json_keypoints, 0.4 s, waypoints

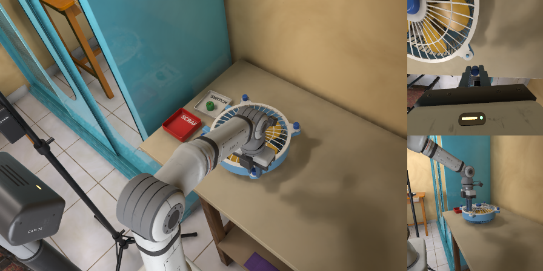R 454 78 147, 1 1 -100, 12 -99 -1, 18. Camera 20 -334 1095, 36 51 -78, 68 -72 -16
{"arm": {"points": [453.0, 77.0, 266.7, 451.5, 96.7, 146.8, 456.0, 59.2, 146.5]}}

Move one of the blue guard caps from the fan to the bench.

{"arm": {"points": [417.3, 40.2, 211.6, 414.7, 50.6, 91.6, 421.2, 31.5, 91.5]}}
